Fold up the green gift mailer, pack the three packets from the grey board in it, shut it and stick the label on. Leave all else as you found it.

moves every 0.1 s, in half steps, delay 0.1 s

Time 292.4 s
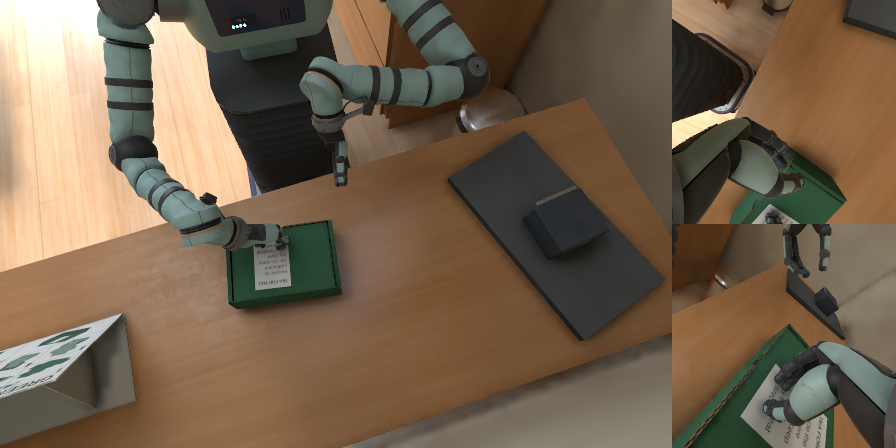C570 R455723324499600498599501513022t512522604i517556605m503556605e383699367 L494702351508540409500408460018t512476605i518445606m503446605e556677395

hold
hold
R496504501t501495500i501510501m500510501 L507494502t500505500i500495500m500495500
R496486501t501488501i502517501m500516501 L513490502t500510500i500490500m500490500
R492452503497504499500t500484500i502523499m500519500 L516488503t500515500i500485500m500486500
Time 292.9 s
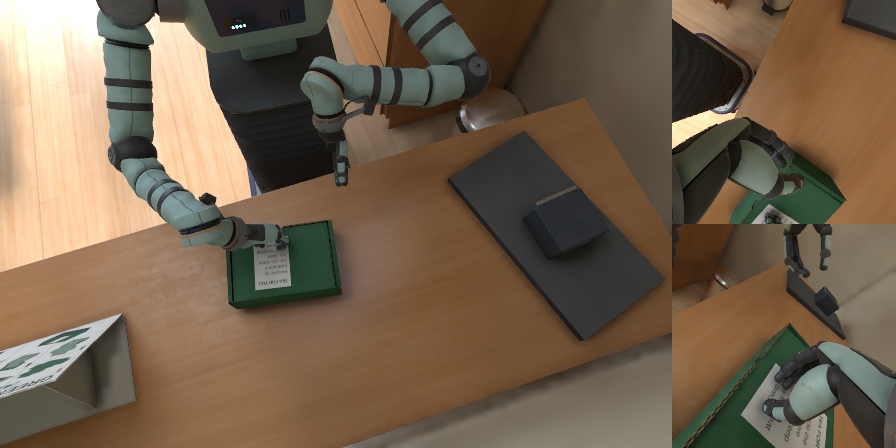C570 R455722324499600498599502513028t513520604i518560606m503561605e383699367 L495701351508540409500409460022t512478605i518443606m503443605e557677395

R482424504493508494500i500512499m500511499e478482491 L517486506t500514500i500487500m500486500
R449430506491508493500t499494499i499502499m500502499e455488504 L515486507
R415450506491508493500i498496500e430494519 L515488507
R400462505493508492500e421496529 L515490505
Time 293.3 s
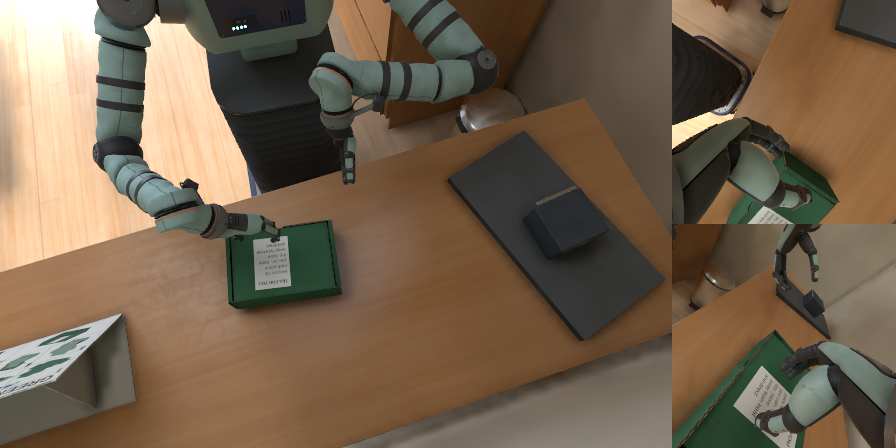C570 R447709324503600493600498508055t513507604i519575605m503574605e377696366 L499699352508540409500408460051t512492605i518429606m503429606e560675398

R394468502495510491500e421496535 L514492503
R394470502493510492500e425494538 L509494501
R399470503493508494500e432492540
R410472503495506493500e445490535
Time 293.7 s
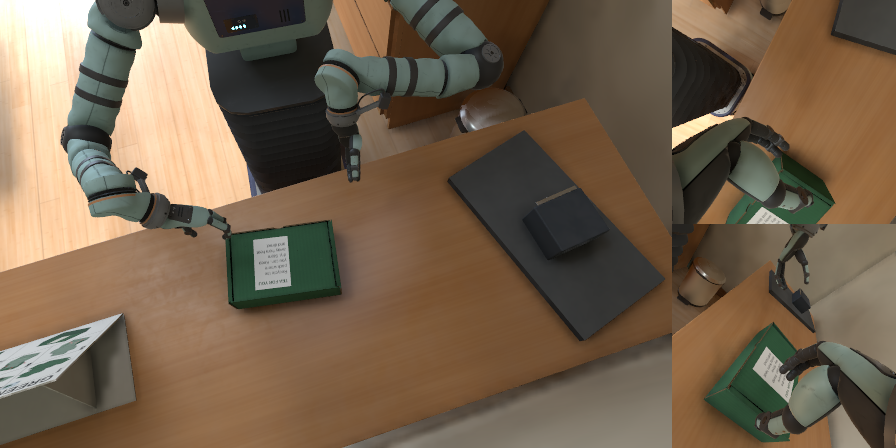C570 R425702324508599487600492501053t512507604i517573605m503573605e359695374 L501698352508540409500409460053t512493605i518429606m503428605e563674400

R427476503496506495500e458492530
R458486502497504499500
hold
R500498500
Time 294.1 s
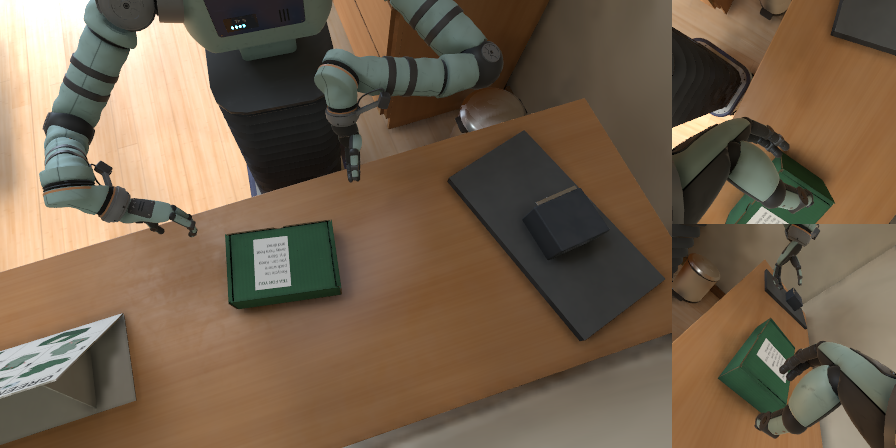C570 R412699324511598484599488498053t512507604i517572605m503573605e349694380 L501698352508540409500408460053t512493605i518429606m503428605e563674400

hold
hold
hold
L500496506
hold
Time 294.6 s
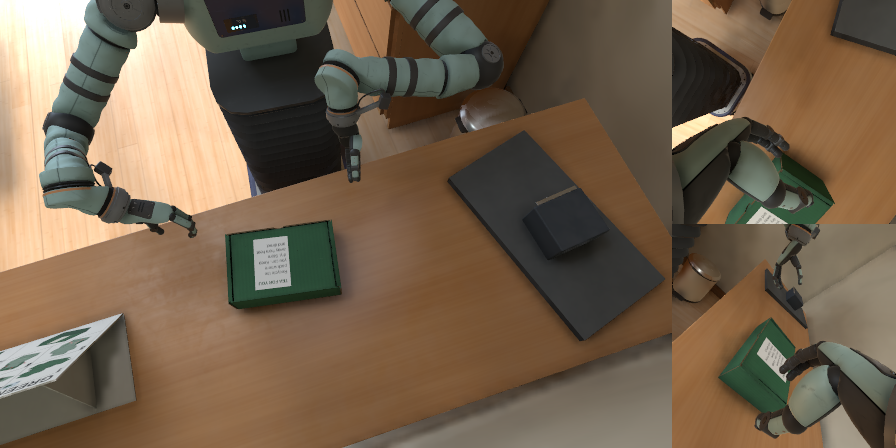C570 R412699324511598484599489498053t512507604i517572605m503573605e349694380 L501698352508540409500409460053t512493605i518429606m503428605e562674400

L501498504
hold
hold
hold
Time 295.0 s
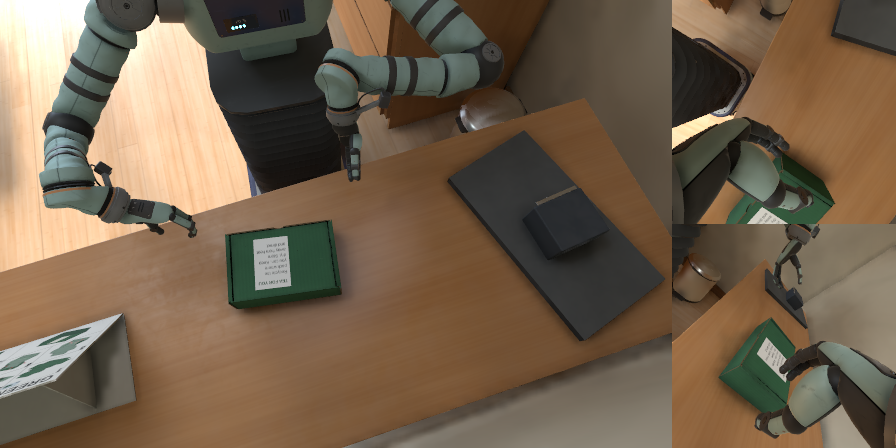C570 R412699324511598484599489498053t512507604i517572605m503573605e349694380 L501698352508540409500409460053t512493605i518429606m503428605e563673400

hold
hold
hold
hold
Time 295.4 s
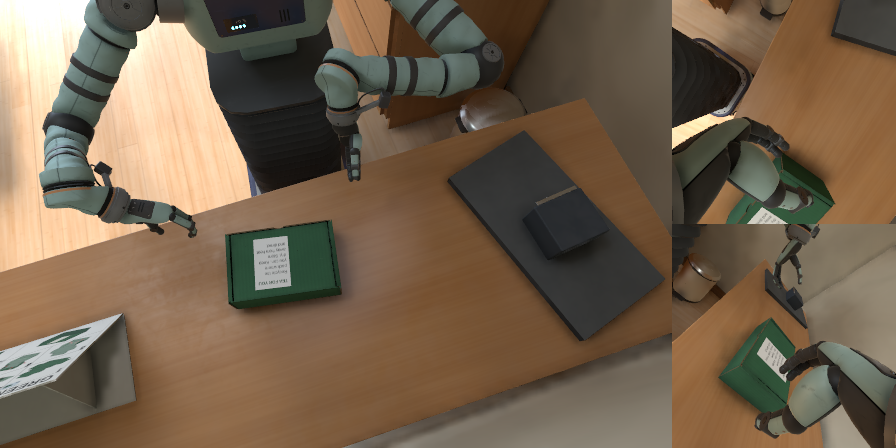C570 R412699324511598484599489498053t512507604i517572605m503573605e349694380 L501698352508540409500409460053t512493605i518429606m503428605e563673400

done
